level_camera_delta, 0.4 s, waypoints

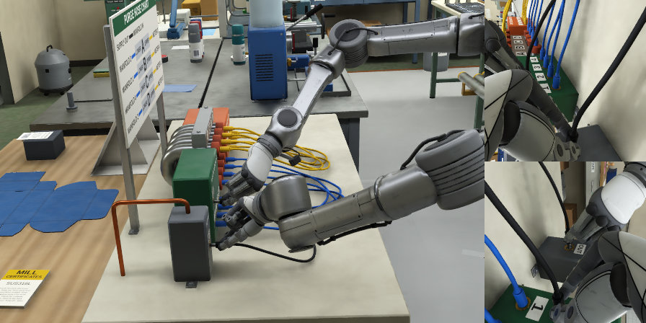R -68 613 1297, -78 62 4, -2 4 -100, 2, tips 16 37 135, 17 62 136, 7 49 68, -11 47 60. L -73 647 1152, -75 67 1, -6 -5 -100, 2, tips 17 -38 134, 18 -63 135, 7 -49 67, -11 -47 60. Base. Camera 724, -2 37 93, 100 5 0

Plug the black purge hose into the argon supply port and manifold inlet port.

R496499500500500500498t506516495i503484494m500500500r500500500 L495500500500500500498t501487496i502512496m500500501r500500500 B500500500
